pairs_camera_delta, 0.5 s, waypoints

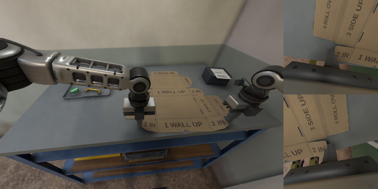R 378 105 444, 1 74 67, 100 -3 2, 0. L -10 113 434, 0 74 68, 100 -2 3, 0. Base. Camera 407, 0 -74 -67

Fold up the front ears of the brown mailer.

R: position x=-93 y=+1 z=-1 rotation rx=+0.1 ry=-2.6 rz=-1.9 grip=+1 | L: position x=-89 y=+14 z=-16 rotation rx=-0.3 ry=-1.9 rz=-1.8 | base forward=+0 left=+0 turn_left=+0.0
